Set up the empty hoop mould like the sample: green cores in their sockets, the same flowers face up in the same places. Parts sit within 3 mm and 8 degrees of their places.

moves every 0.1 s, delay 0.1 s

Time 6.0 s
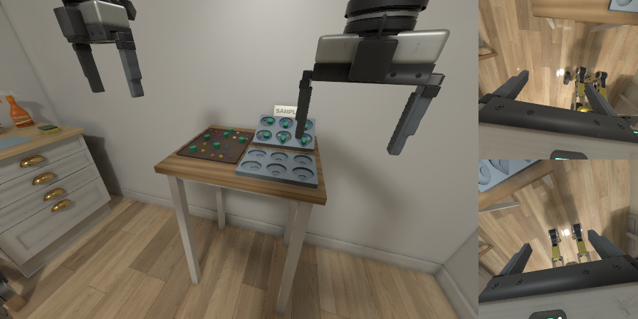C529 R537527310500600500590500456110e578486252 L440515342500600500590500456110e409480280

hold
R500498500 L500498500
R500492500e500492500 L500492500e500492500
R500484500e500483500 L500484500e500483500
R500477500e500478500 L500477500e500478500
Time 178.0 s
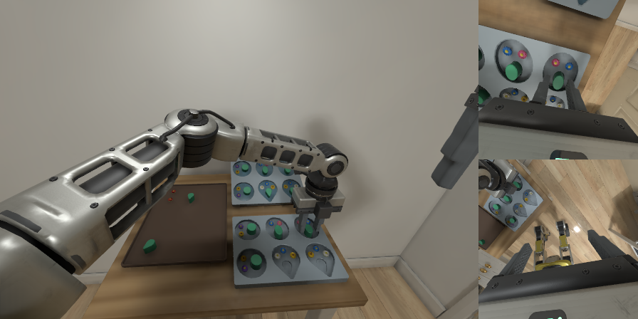C529 R564528280500600500590500456110e605489223 L547603335500600500600500507032e478530323

L490483504
L479485508500501500500e479487505
L465487513e466485507
L456489517499501500500
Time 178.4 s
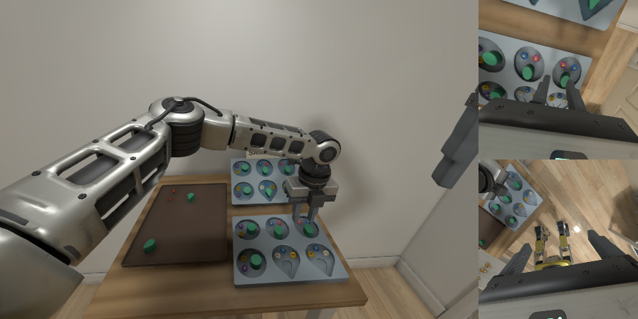C529 R564527280500600500590500456110e605489223 L540596337500600501600500506032e473526325

L453492518499502500500
L452494519
L451496519500501501500
L451497519500501501500e459496498
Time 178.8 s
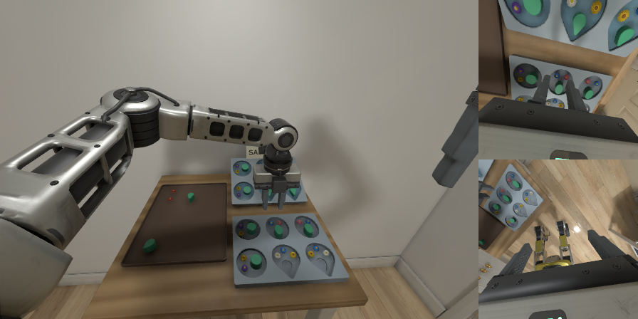C529 R564527280500600500590500456110e605489223 L520592345501600500600499504032e453523328

L451498518500502500500
L452499518
L451501519500501501500
L452501519500501501500
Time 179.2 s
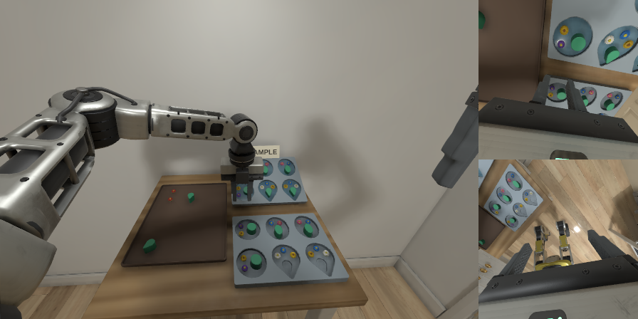C529 R564527280500600500590500456110e605489223 L499592353501600500600499502032e435523326

L452501518500502501500e469501490
L451502519
L451504519500501500500
L453506518500501500500
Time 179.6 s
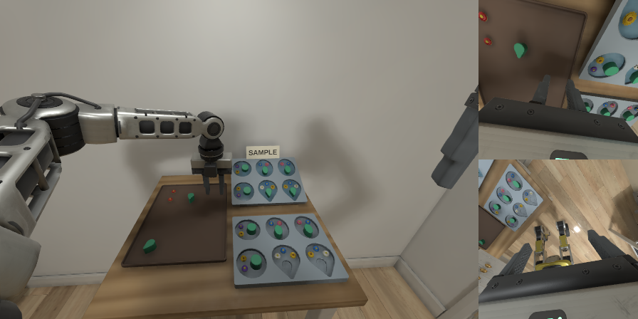C529 R564528280500600500590500456110e605489223 L477592362500600500600500500032e421524322

L455507517500501500500
L463509514500501500500
L475510510
L487508506
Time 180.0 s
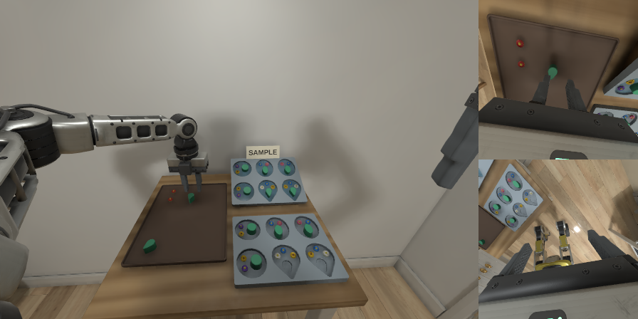C529 R564528280500600500590500456110e605489223 L460596368501600500600499498032e411528317

L495504502
hold
hold
hold
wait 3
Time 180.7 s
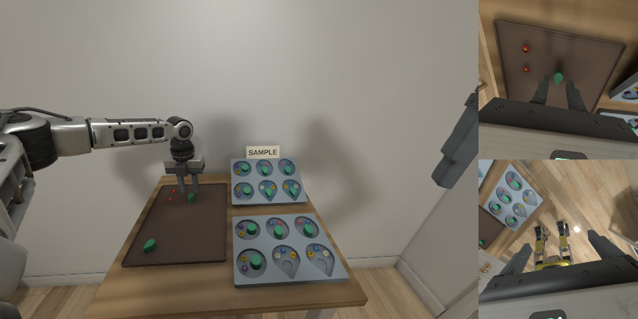C529 R564528280500600500590500456110e605489223 L458597369500600500600500498032e410529316

L500505500
L500510500e502499501
L500512500
L500511500
L499509499
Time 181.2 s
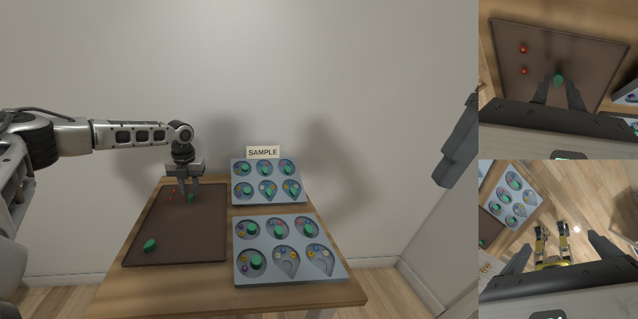C529 R564527280500600500590500456110e605489223 L458601369500600500600500498032e410529317

L500505500
hold
L500501500
hold
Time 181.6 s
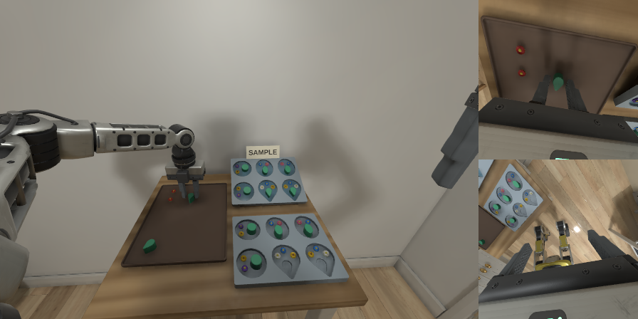C529 R564527280500600500590500456110e605489223 L458603369500600500600500498032e411530317

hold
L500500500500500500484
hold
hold
hold
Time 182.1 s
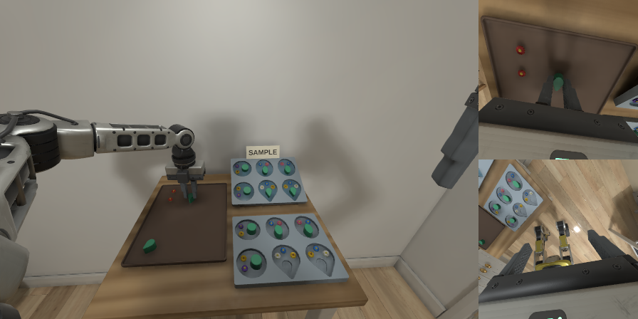C529 R564527280500600500590500456110e605489223 L458603369500600500600500498020e411530317

L500499500
L500495500500500500495
L501489499
L506485495
L514483489
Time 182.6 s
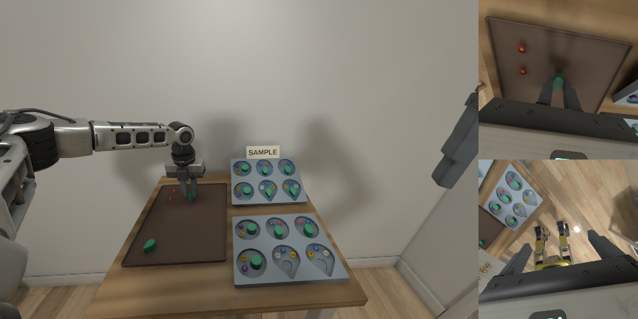C529 R564527280500600500590500456110e605489223 L458600369500600500600500498020e410530317

L526484480500499501500
L535486471
L540490467500499500500e511490505
L542493465499498499500e515490507
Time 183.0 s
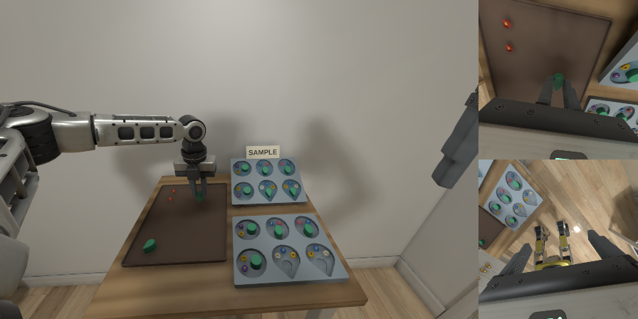C529 R564527280500600500590500456110e605489223 L470594359499600501600501499019e412527317

L543495465e520491509
L543496465500499500500
L543497465500499500500
L543498465
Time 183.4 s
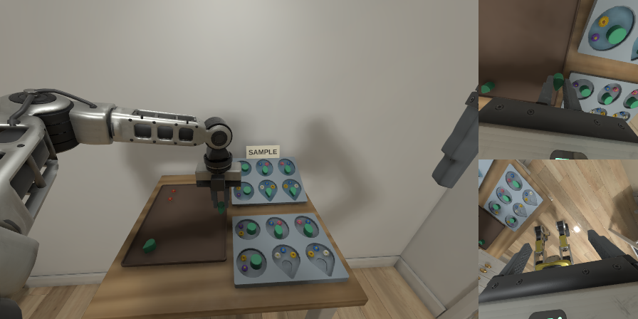C529 R564527280500600500590500456110e605489223 L489591344499600500600501501019e420523321

L543500465499499499500
L543501465500498500500e538492509
L543502465e542491507
L542503465500499500500e543495505
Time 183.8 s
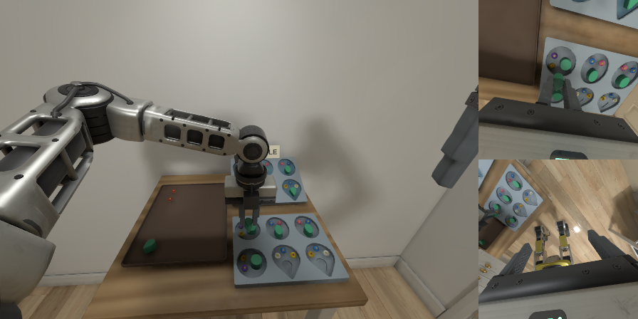C529 R564527280500600500590500456110e605489223 L507592328499600500600501504019e435521325

L541506467499499499500e543500503
L538507470e540502501
L528509477500499499500e533503499
L517510486
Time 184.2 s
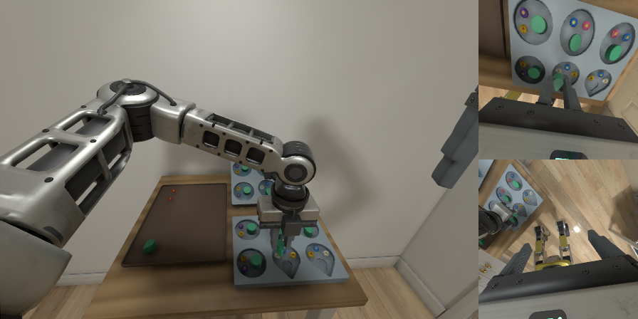C529 R564527280500600500590500456110e605489223 L524594314500600500600500505019e454520327

L508507494
hold
L500500500
hold
hold
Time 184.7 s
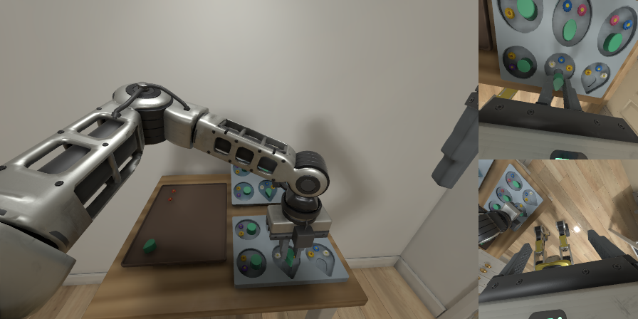C529 R564527280500600500590500456110e605489223 L527597312500600500600500505019e460521327

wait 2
L500506500
L500512500500499500500
L500515500
L500513500
